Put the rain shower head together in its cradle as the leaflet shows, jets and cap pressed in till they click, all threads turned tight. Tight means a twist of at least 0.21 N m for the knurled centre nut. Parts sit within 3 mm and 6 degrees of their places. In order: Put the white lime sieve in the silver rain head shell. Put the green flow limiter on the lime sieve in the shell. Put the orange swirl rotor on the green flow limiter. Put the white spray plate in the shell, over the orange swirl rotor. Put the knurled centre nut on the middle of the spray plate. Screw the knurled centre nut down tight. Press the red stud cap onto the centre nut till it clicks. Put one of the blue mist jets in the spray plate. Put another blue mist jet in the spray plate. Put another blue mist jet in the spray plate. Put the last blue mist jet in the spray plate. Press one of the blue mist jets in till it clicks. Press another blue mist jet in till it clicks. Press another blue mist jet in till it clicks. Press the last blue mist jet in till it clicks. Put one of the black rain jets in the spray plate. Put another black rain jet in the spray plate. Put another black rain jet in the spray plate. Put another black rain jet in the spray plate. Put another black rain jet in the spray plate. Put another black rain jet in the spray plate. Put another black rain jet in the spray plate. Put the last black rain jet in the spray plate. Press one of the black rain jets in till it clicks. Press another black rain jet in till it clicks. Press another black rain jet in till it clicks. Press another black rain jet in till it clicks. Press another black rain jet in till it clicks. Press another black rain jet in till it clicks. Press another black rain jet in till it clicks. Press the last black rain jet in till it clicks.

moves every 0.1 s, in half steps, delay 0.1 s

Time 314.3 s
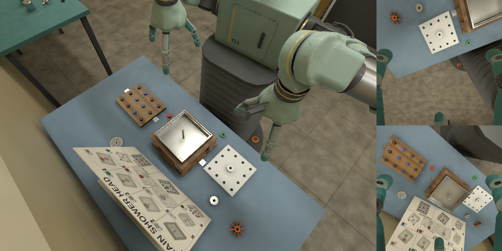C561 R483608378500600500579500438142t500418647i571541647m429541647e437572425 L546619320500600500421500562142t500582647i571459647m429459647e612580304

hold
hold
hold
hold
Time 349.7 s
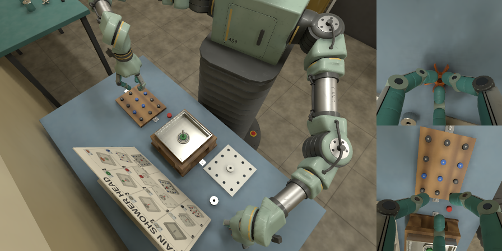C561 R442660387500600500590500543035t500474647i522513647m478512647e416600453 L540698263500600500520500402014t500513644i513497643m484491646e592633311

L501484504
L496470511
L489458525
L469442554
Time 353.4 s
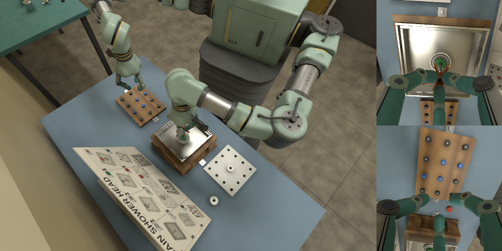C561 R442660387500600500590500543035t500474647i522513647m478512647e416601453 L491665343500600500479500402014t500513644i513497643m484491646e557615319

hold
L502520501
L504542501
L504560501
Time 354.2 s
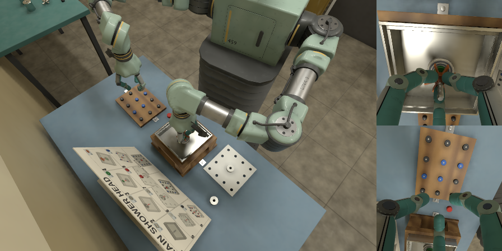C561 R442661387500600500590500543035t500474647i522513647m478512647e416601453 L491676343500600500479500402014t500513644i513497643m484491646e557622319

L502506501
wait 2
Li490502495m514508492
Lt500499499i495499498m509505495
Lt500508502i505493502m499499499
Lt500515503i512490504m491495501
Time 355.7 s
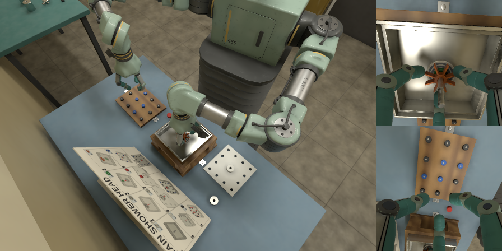C561 R442661387500600500590500543035t500474647i522513647m478512647e416601453 L491678343500600500479500402047t500532647i528483647m474485647e558624319

L504494501
L502480501
L502464500i499501500
L502442500
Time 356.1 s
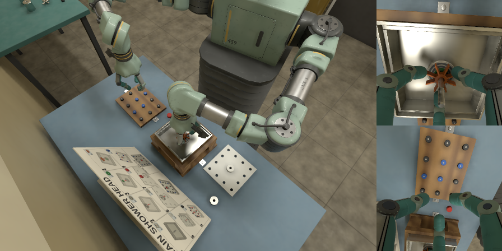C561 R442660387500600500590500543035t500474647i522513647m478512647e416601453 L491678343500600500479500402042t500529647i526485647m475486647e558624319

L508426498e499456496
L532420486e523452484
L561426470e551456472
L593464448e588484461
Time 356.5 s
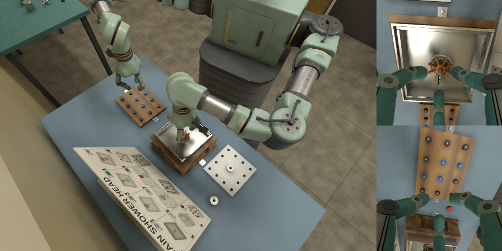C561 R442660387500600500590500543035t500474647i522513647m478512647e416601453 L492669343500600500479500402042t500529647i525486647m475486647e558617318

L616506434
L627546429
L629568429
L624580432
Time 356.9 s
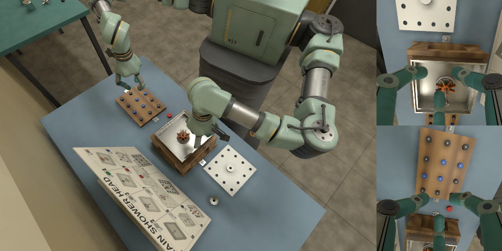C561 R442660387500600500590500543035t500474647i522513647m478512647e416601453 L509665332499600500479500402042t500529647i525486647m475486647e576616311

L617582436
L602582446
L586576453
L560564468
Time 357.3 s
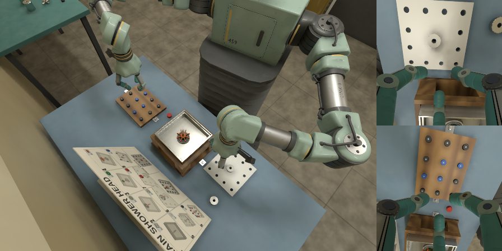C561 R442661387500600500590500543035t500474647i522513647m478512647e416601453 L529679321500600500479500402042t500529647i525486647m475486647e598624309

L539548481
L519528492
L508512498
hold
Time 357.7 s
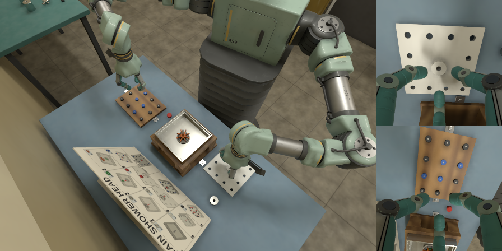C561 R442660387500600500590500543035t500474647i522513647m478512647e416601453 L537689317500600500479500402042t500529647i525486647m475486647e607629310

hold
hold
L504510501
L504522501
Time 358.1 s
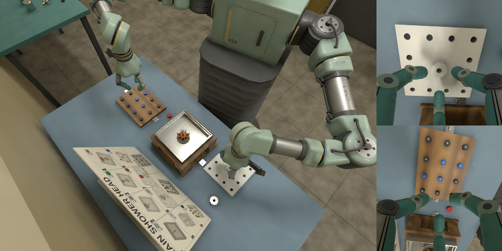C561 R442660387500600500590500543035t500474647i522513647m478512647e416601453 L537689317500600500479500402042t500529647i525486647m475486647e607630310

L504534501
L502536501
L502532501
L502524501
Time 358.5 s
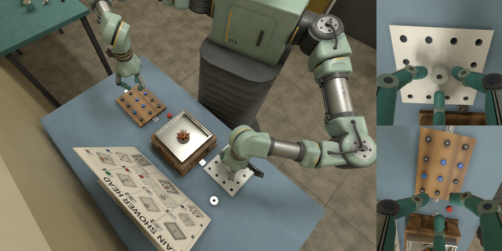C561 R442660387500600500590500543035t500474647i522513647m478512647e416601453 L537695317500600500479500402042t500529647i525486647m475486647e608632311

hold
hold
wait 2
Lt500494500i495502500m505503500
hold
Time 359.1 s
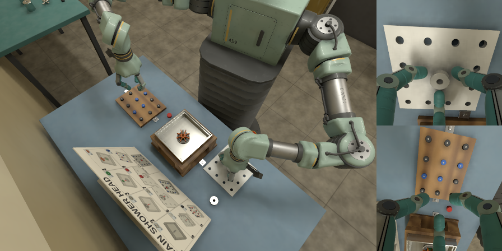C561 R442660387500600500590500543035t500474647i522513647m478512647e416601453 L537697317500600500479500402042t500529647i525486647m475486647e608634311

Lt500494500i495503500m505503500
Lt500494500i495503500m505503500
Lt500494500i496503500m505503500
Lt500499500i495503500m505503500
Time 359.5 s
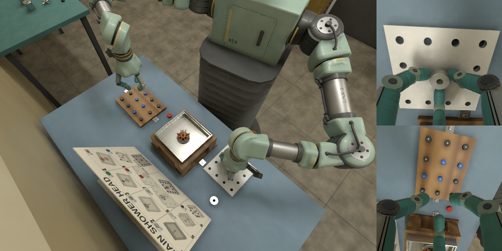C561 R442660387500600500590500543035t500474647i522513647m478512647e416601453 L537697317500600500479500402029t500522647i519489647m481489647e608634311

Lt500496498i496502498m504502498
Lt500491496i490506495m510506495
Lt500486493i485509491m515509491
Lt500485493i484510491m517510490
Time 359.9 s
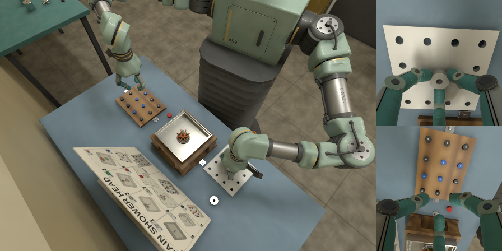C561 R442660387500600500590500543035t500474647i522513647m478512647e416601453 L537697317500600500479500402025t500521647i517490647m483490647e608634311

hold
Lm516509491
hold
L502494501
L502490501
L502486501
L500474502
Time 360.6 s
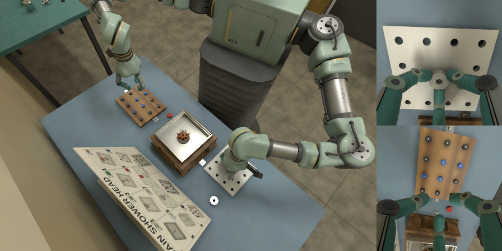C561 R442660387500600500590500543035t500474647i522513647m478512647e416601453 L538697317500600500479500402023t500520646i517490646m483490646e608634311

L500458502
L497432503
L489402507
L475384516
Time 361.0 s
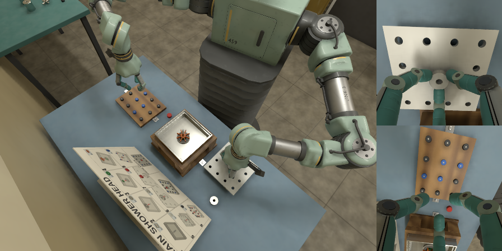C561 R442660387500600500590500543035t500474647i522513647m478512647e416601453 L537690317500600500479500402023t500520646i517490646m483490646e608631310

L459376526
L441384538
L424396544
L409412552
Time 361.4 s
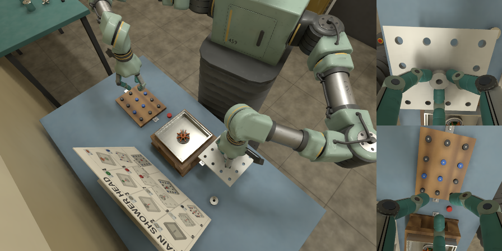C561 R442660387500600500590500543035t500474647i522513647m478512647e416601453 L530670321500600500479500402023t500520646i517490646m483490646e600619308

L400428558
L394446564500502500500e372470523
L388460567e368480533
L390476566i484511491m515510492e373494538
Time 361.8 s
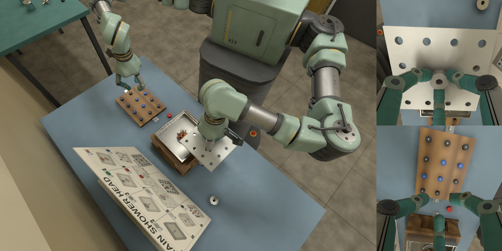C561 R442661387500600500590500543035t500474647i522513647m478512647e416601453 L512659330500600500479500402023t500520646i517490646m483490646e582611310

Re501496494 L394486564e383494544
L410498554
L433508540
L461508526
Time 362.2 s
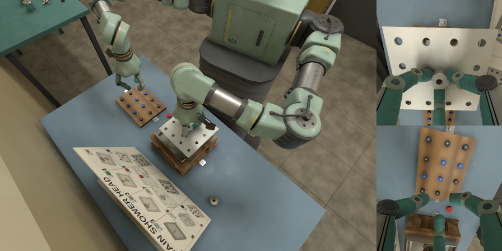C561 R442661388500600500590500543035t500474647i522513647m478512647e416601453 L495657341501600500478500402023t500520646i517490646m483491646e561610316

hold
hold
hold
hold
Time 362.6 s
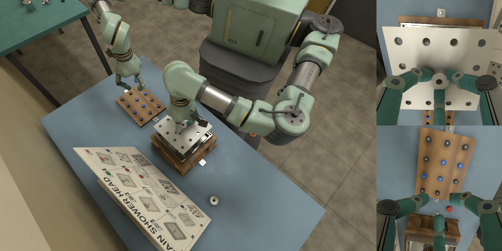C561 R442660387500600500590500543035t500474647i522513647m478512647e416601453 L491659343500600500478500402023t500520646i517490646m483491646e556610319

hold
L500508502500502500500
L500518502500504498500
L502524501
L502520501
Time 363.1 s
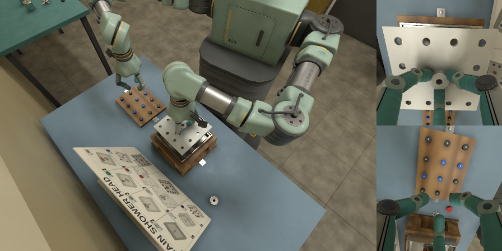C561 R442660388500600500590500543035t500474647i522513647m478512647e416601453 L491660343500600500477500403023t500520646i517490646m483491646e556611319

L502516501500502500500
L502514501
Lt500487494i485512491m515509492
hold
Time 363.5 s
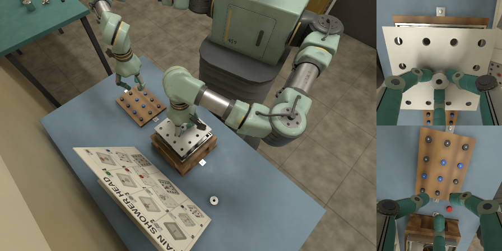C561 R442661387500600500590500543035t500474647i522513647m478512647e416601453 L491664343501600500476500403023t500520646i517490646m483491646e556614319

L504498501
hold
hold
hold
hold
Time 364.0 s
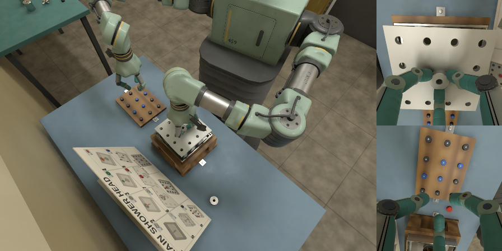C561 R442660387500600500590500543035t500474647i522513647m478512647e416601453 L491665343501600500476500403023t500520646i517490646m483491646e556614319

L502512500498498500500
L502526501498496500500
L502534501
L502532501
L504522501
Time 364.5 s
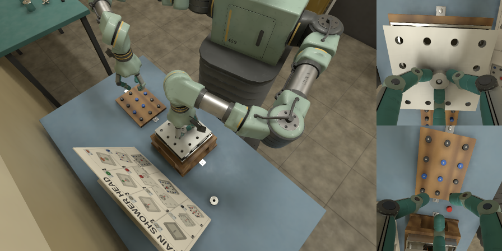C561 R442660387500600500590500543035t500474647i522513647m478512647e416601453 L491668343501600499477500403023t500520646i517490646m483490646e556617319

L504514501
L504508501
L502504501
L502504501500496502500
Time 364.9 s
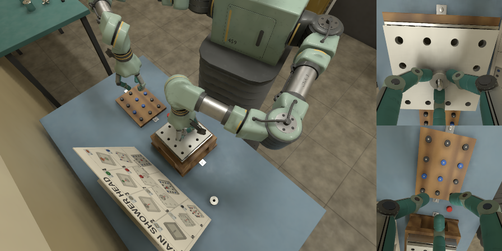C561 R442660387500600500590500543035t500474647i522513647m478512647e416601453 L491672343501600499478499403023t500520646i517490646m483490646e556619320

L502502500500494502500
L502500501500500500500
L504500501500508500500
L502500501500506500500
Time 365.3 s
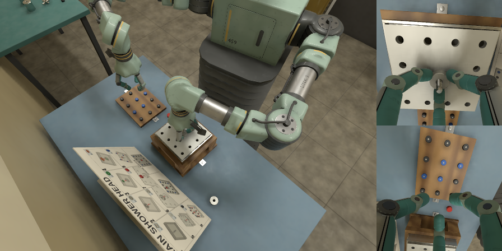C561 R442660387500600500590500543035t500474647i522513647m478512647e416601453 L491673343501600499479500402024t500520646i517490646m483490646e556620320

L502502501500500500500
L502502501
L504502501
L504500501
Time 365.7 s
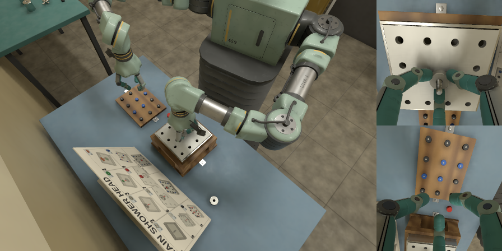C561 R442660387500600500590500543035t500474647i522513647m478512647e416601453 L490674343501600499478500403023t500520646i517490646m483491646e556620320

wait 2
L502498501t500490496i488509493m511507494
Lt500497499i496503498m504502498
Lt500501500i501500500m499500500
Lt500502500i502499500m498499500
Lt500503500i503499500m497498500
Lt500504500i503498500m496498500
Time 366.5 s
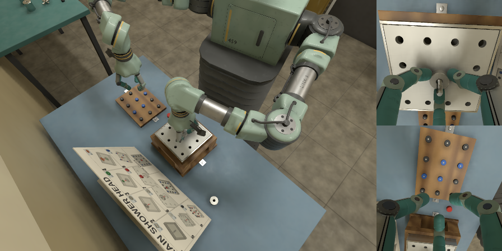C561 R442660388500600500590500543035t500474647i522513647m478512647e416601453 L491674343501600499478500402027t500522647i519490647m482490646e556621320

Lt500508500i507496500m493496500
Lt500508500i505496500m493496500
Lt500507499m493496500
Lt500502500
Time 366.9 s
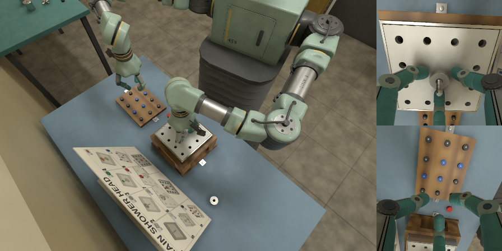C561 R442661387500600500590500543035t500474647i522513647m478512647e416601453 L491674343501600499478500402040t500529647i524486647m477487646e556621320

Lt500498500
hold
L504496501m499499501
L504482501
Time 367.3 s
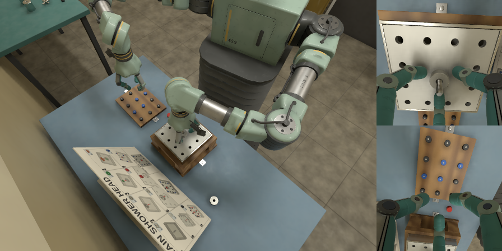C561 R442660387500600500590500543035t500474647i522513647m478512647e416601453 L491674343501600499478500402044t500530647i525485647m473484646e556621320

L504462499
L503434497m501501500
L509420486500498500500m502501500
L529438448500492502500e534462480
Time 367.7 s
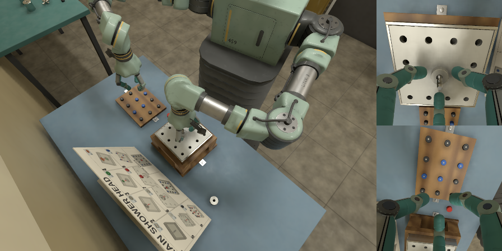C561 R442661387500600500590500543035t500474647i522513647m478512647e416601453 L491670343501600499478500402045t500529647i525485647m472484647e556617319

Re501506494 L552472406500484502500m502501500e565488469
L569514373500478502500e586516462
L575540362500476500500e586526466
L575562364500476500500e580540473
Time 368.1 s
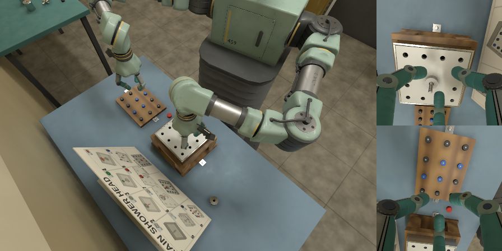C561 R442661388500600500590500543035t500474647i522513647m478512647e416601453 L495663333500600500483500401043t500529647i525485647m474485647e565613315

L572572366500476500500
L571574371500476500500
L570578375498476500500
L564578387498480500500
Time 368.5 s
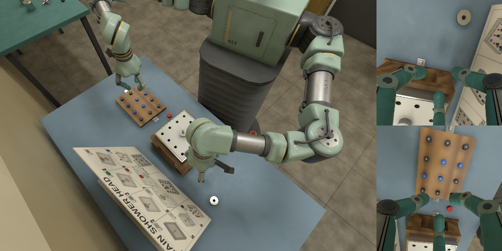C561 R442660387500600500590500543035t500474647i522513647m478512647e416601453 L509674307500600500499500400043t500529647i525485647m475485647e579620311

L555572401498482500500
L541558427498486500500
L529544450
L515524476
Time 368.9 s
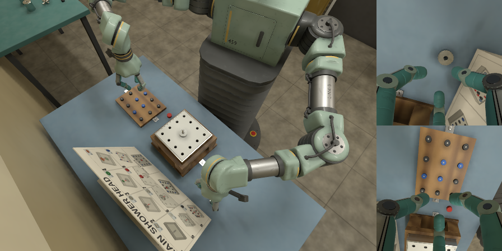C561 R442660387500600500590500543035t500474647i522513647m478512647e416601453 L517686291500600500509500400043t500529647i525485647m475485647e586626310

hold
L504500499
hold
hold
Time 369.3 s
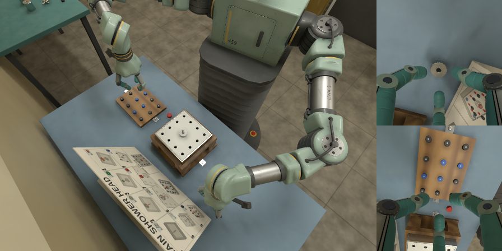C561 R442660388500600500590500543035t500474647i522513647m478512647e416601453 L520691286500600500512500401043t500529647i525485647m475485647e586628310

L505510503
L505522503
L505534503
L504536501500498502500
L502530501
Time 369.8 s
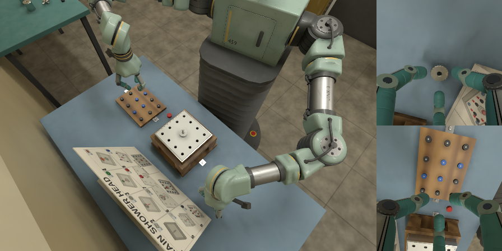C561 R442660387500600500590500543035t500474647i522513647m478512647e416601453 L520694286500600500512500401043t500529647i525485647m475485647e587630311

L502522501
L502512501500500500500
hold
hold
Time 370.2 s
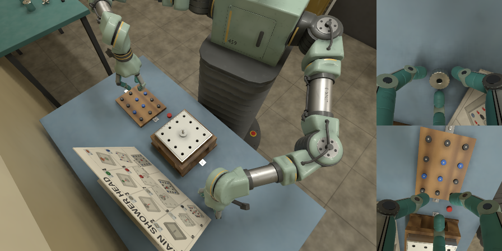C561 R442660387500600500590500543035t500474647i522513647m478512647e416601453 L520698286500600500513500401043t500529647i525485647m475485647e586633311

hold
Lt500496500i497502500m504502500
Lt500495500i496503500m505503500
Lt500495500
Lt500495500i496503500m505503500
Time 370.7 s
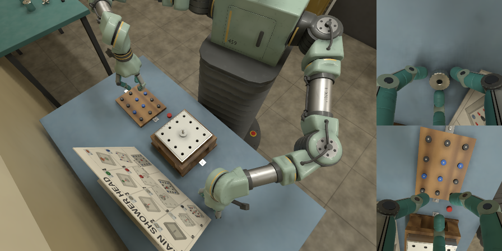C561 R442660387500600500590500543035t500474647i522513647m478512647e416601453 L520699286500600500512500401039t500527647i524486647m476486647e586633311

Lt500495500i496502500m505503500
Lt500495500i496502500m505503500
Lt500501500i495502500m501501500
Lt500492497i490505496m510506495
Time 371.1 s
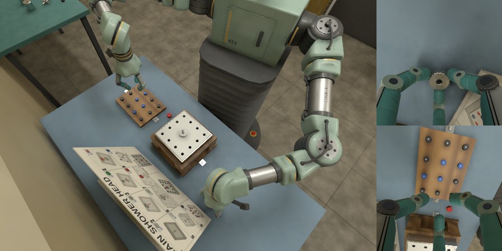C561 R442660387500600500590500543035t500474647i522513647m478512647e416601453 L520699286500600500512500401028t500522647i520489647m481489648e586633311

Lt500484492i481511489m520512488
Lt500483492i481511488m521512487
Lt500485493i482510490m520511489
hold
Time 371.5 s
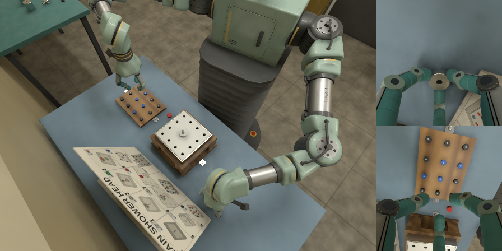C561 R442660387500600500590500543035t500474647i522513647m478512647e416601453 L520699286500600500512500401025t500521646i518490646m482490646e586633311

hold
L502494501
L502492501
L502488501
L502482501
L500468508500498500500
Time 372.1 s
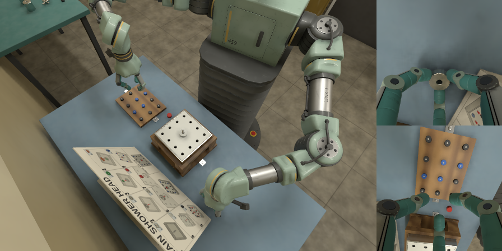C561 R442660387500600500590500543035t500474647i522513647m478512647e416601453 L520698286500600500512500401025t500521646i518490646m482490646e586633311

L494450518500496500500
L478428546500490500500
L463414578500484500500t500483492i480511488m522511487
L447406607500476500500t500481491i477513486m525513485
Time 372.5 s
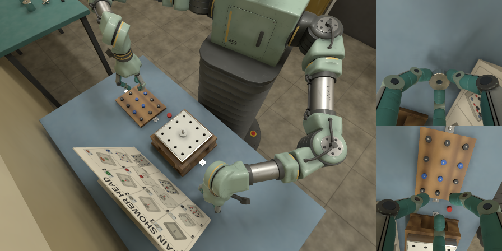C561 R442660387500600500590500543035t500474647i522513647m478512647e416601453 L518690290500600500516500401025t500521646i518490646m482490646e586629311

L438406623500472500500t500479490i475514484m527514483
L434410630500470500500
L432414633500470500500t500480490e424476518
L433418635502470500500
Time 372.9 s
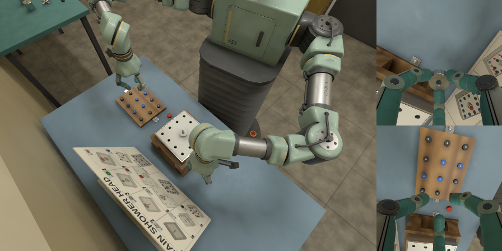C561 R442660388500600500590500543035t500474647i522513647m478512647e416601453 L507675310500600499531499405025t500520646i518490646m482490646e579623311

L435420634502470500500
L439430625502470500500
L446442613500474500500
L457460588500480502500e437472529
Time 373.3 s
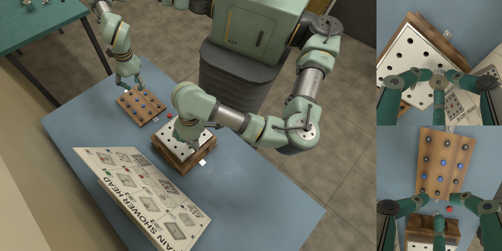C561 R442661387500600500590500543035t500474647i522513647m478512647e416601453 L496662332500600500548499412025t500520646i518490646m482490646e565618315

L472476564500486502500
L485488534
L497496515502496500500
L501496504
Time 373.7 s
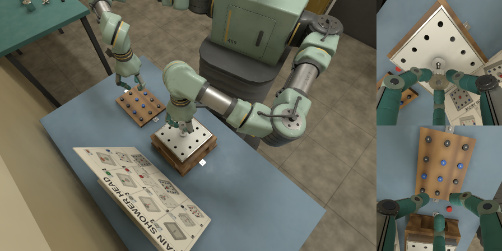C561 R442660388500600500590500543035t500474647i522513647m478512647e416601453 L491658342500600499554500416025t500520646i518490646m482490646e556614319

hold
hold
hold
L504512501
L504524501
